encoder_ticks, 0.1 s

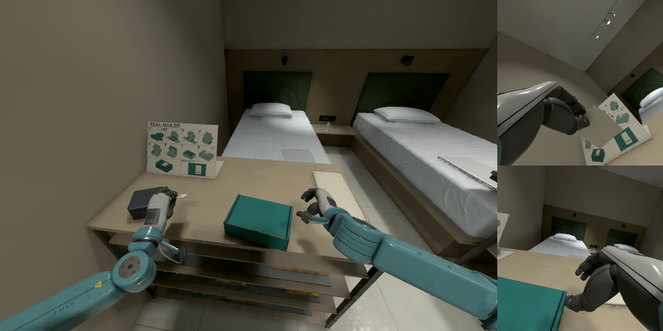R joints 51 46 -63 123 1 -70 106, 546 -143 177, 48 40 -78, 86 -41 31, 44, tips 15 16 124, 21 75 125, 4 76 125. L joints 15 51 -41 123 -58 -59 96, 526 281 202, 88 13 -46, -45 -7 -89, 0, tips 15 -41 124, 21 -51 125, 4 -51 125. Torso joints 316. Base. Head 4 34. Camera 154 7 590, 83 6 -56, 7 -100 0
2631,2567,1326,3449,2064,1247,3257,44,15,16,124,21,75,125,4,76,125,2216,2634,1587,3453,1383,1373,3137,0,15,-41,124,21,-51,125,4,-51,125,316,0,0,2048,2097,2434

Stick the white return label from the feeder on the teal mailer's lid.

2630,2567,1326,3447,2062,1250,3258,36,15,20,124,21,71,125,4,71,125,2253,2557,1536,3444,1354,1393,3092,0,17,-56,118,20,-40,120,5,-45,121,316,0,0,2048,2096,2435
